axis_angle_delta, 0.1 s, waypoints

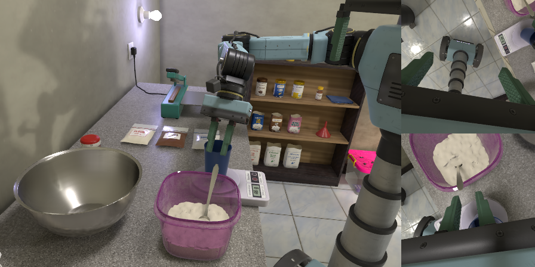R 523 -241 1074, 43 21 -88, 45 -89 1, 25. L 422 2 1320, 0 0 -100, 0 -100 0, 110. Camera 968 198 1405, -60 -68 -43, -76 64 5

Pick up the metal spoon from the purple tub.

right position: 3.4 2.9 0.0; rotation: -0.38 0.80 0.47 9.1
left position: 0.0 0.0 0.0
